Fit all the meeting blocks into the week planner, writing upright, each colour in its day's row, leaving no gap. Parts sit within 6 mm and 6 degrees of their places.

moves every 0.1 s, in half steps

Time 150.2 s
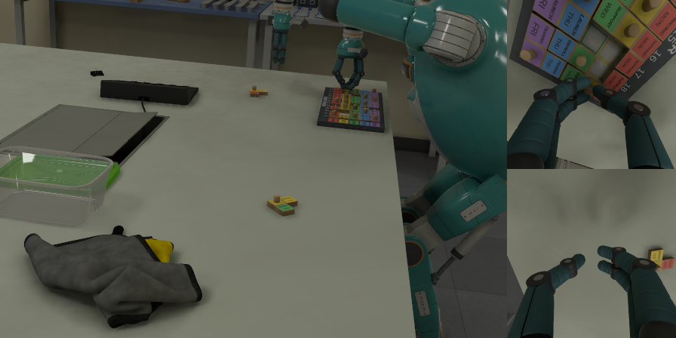C521 R524617798500600500489500401017t500483646i512516647m488516646e591564831 L578630773500600503406501466002t500510645i512491647m488490647e551560702

R486506474 Lt500501500i500500499m500500499
R482506467500498500500 L500502500t500504500i500497500m500496500
R481506469500496500500 Lt500507500i500494500m500494500
R481506469500496500500 L500498500i500494500m500494500
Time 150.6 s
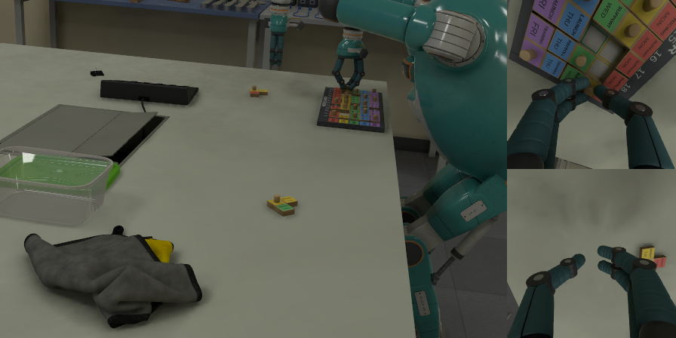C521 R521618792500600500491500400017t500483646i512516647m488516646e586565828 L578630773500600503406501466008t500513645i512488646m488488646e552560702

R481506469 L500490500i500495500
R483506470500496500500 L500468500m500498500
R481506465500496500500 L499450497i500499500
R468512441500494500500 L491460481500504500500
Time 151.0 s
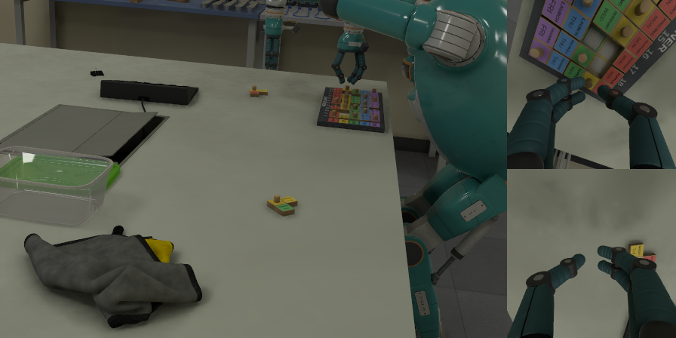C521 R517619785500600500494500400017t500483646i512516647m488516646e580567823 L578624773500600503406501466016t500517645i512484646m488484646e551556702

R451518416500492500500 L480480458500506500500
R443520403500490500500e433510421 L461492423500510500500
R448520408500490500500e442506421 L445494394500514500500
R469520444 L443494379500516500500
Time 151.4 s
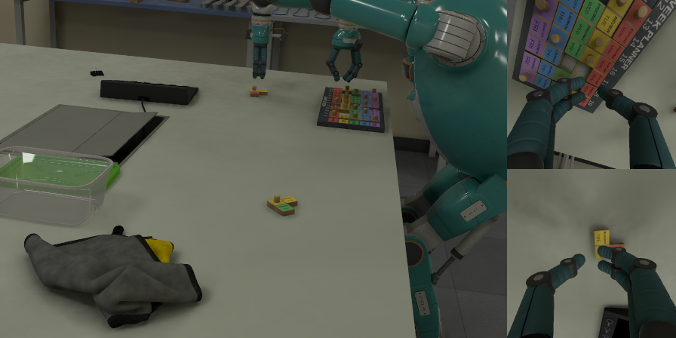C521 R505623765501600500501500400017t500483646i512516647m488516646e567570807 L570621757500600503404501474016t500517645i512484646m488484646e542554686

R490522482 L444496377498518499500
R499516502 L446498378498518499500
R500506500499500502500 L447498377497518501500
R500500500 L447498375497516501500
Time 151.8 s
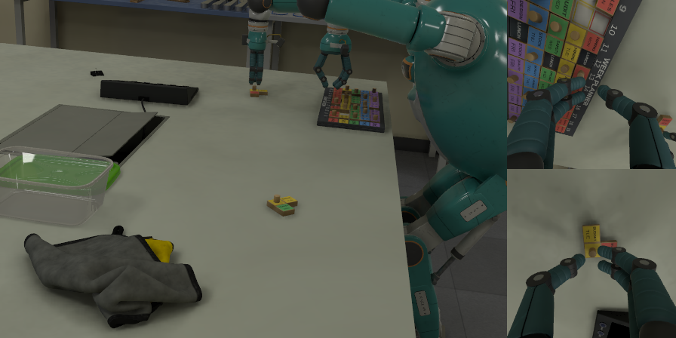C521 R504627763500600500501500400017t500483646i512516647m488516646e565571805 L558620730500600504401500487016t500517645i512484646m488484646e533553658

L449500376498516499500
L451500376498516499500e513496365
L451500376498518499500e528490368
L454500375498518499500e540494369
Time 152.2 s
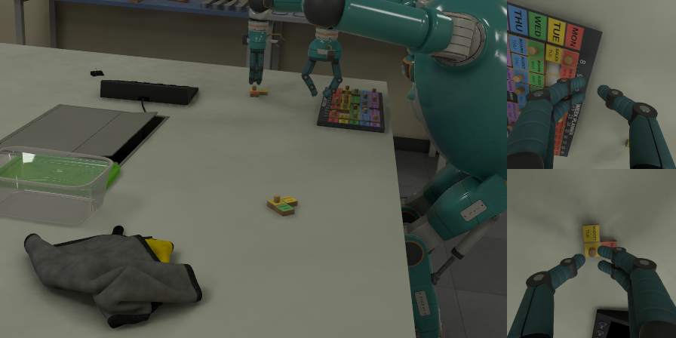C521 R504626763500600500501500400017t500483646i512516647m488516646e566571805 L547620703501600503400501500016t500517645i512484646m488484646e535553627

L455500374497516501500
L455500372497516501500
L457500373497516501500
L459500373498518499500
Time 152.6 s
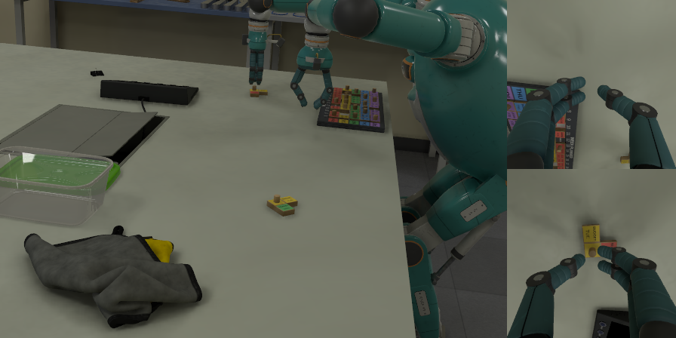C521 R504627763500600500501500400017t500483646i512516647m488516646e566571805 L538620678500600502401500510016t500517645i512484646m488484646e549553600

L459500373498518499500
L462502372497518501500
L463502371499518502500
L465500370500518500500
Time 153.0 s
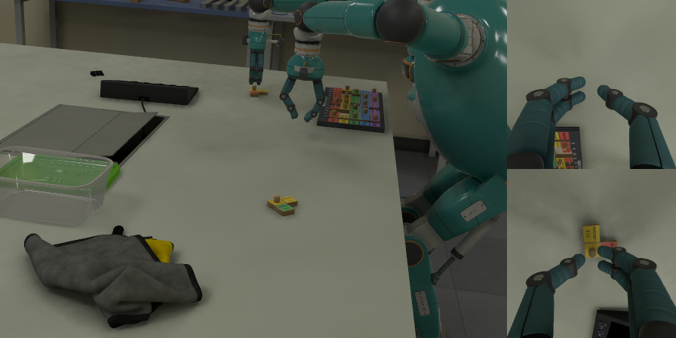C521 R504627763500600500501500400017t500483646i512516647m488516646e566571805 L530620650500600502403500524016t500517645i512484646m488484646e568551583

L467500370498518499500
L466502372497518501500
L467504370499516502500
L470504369500516500500
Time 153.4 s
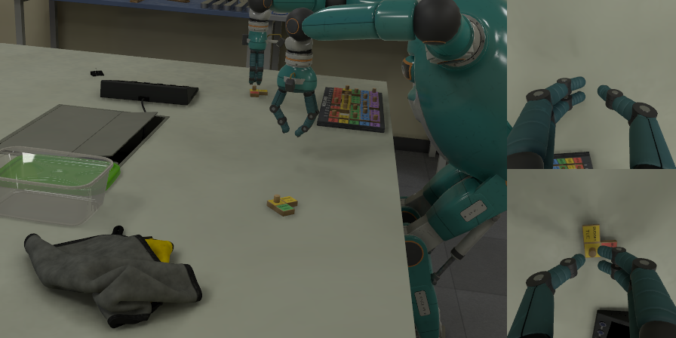C521 R504627763500600500501500400017t500483646i512516647m488516646e566571805 L521621618500600502407500537016t500517645i512484646m488484646e582549576

L471504370498518499500
L473504371497518501500
L476504370499518502500
L477504368499518502500
